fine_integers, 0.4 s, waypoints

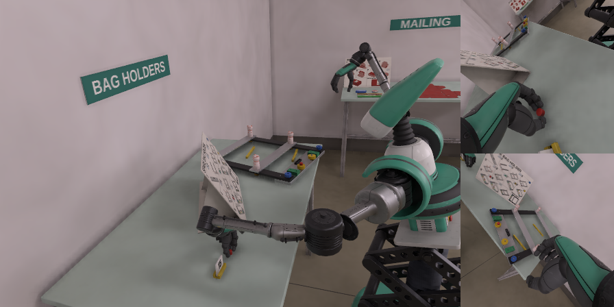R 475 -522 355, 0 1 -100, 83 56 1, 45, tips 15 17 124, 21 76 125, 4 76 125, -13 77 122, -28 79 109. L 531 475 15, 0 0 -100, -25 97 -1, 19, tips 15 -28 124, 24 -62 125, 6 -62 125, -10 -40 66, -21 -39 60. Base. Camera -30 1179 753, 55 -74 -39, -82 -57 -8
47506,-52162,35539,-14651,-27780,-109,4453,1505,1684,12428,2102,7640,12503,360,7635,12513,-1295,7680,12197,-2765,7882,10890,53143,47514,1499,-3949,31149,-78,1895,1549,-2801,12408,2388,-6238,12541,624,-6154,12497,-990,-4046,6606,-2127,-3876,5953,0,0,0

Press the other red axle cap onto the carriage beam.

47506,-52170,35535,-14652,-27776,-111,4453,1505,1684,12428,2102,7640,12503,360,7635,12513,-1295,7680,12197,-2765,7882,10890,53145,47515,1502,-3950,31149,-78,791,1456,-3398,12411,2388,-5591,12541,623,-5649,12516,-992,-4046,6606,-2069,-3888,5902,-5,5,0
